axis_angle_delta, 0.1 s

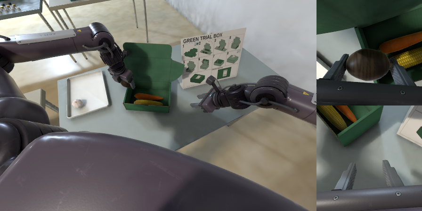R 471 -59 948, 29 49 -82, 92 -38 10, 50. L 474 330 929, 16 0 -99, -17 -99 -3, 77. Base. Camera 118 23 1440, 47 16 -87, 32 -95 0

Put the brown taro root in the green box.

right position: 0.0 -0.1 0.0
left position: 2.9 -4.3 -0.3; rotation: -0.11 -0.16 0.98 12.7; gripper: 7.2
base: 0.0 0.0 0.0
